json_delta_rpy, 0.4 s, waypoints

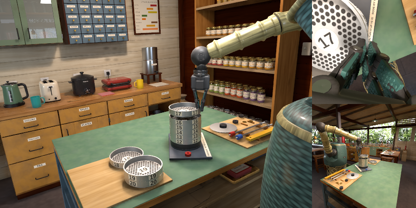R 646 -115 212, 1 1 -100, -71 -71 -2, 6. Camera -139 583 529, 83 -49 -27, -52 -85 -6

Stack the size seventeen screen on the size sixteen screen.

{"arm": {"position": {"x": 0.9, "y": -2.1, "z": -6.6}, "rotation": {"roll": -0.1, "pitch": -0.2, "yaw": 0.0}, "grip": 0.00}}
